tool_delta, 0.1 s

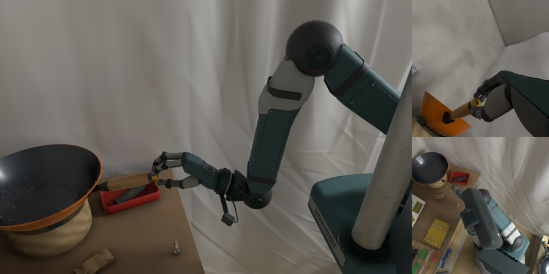R -108 467 586, -94 32 10, -32 -95 7, 19, tips 15 28 124, 23 61 125, 6 63 125. Base. Camera 1468, 0 52 85, 100 -1 0

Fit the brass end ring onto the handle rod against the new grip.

R500500507500500500485t500507498i500497499m500496498 B500500500
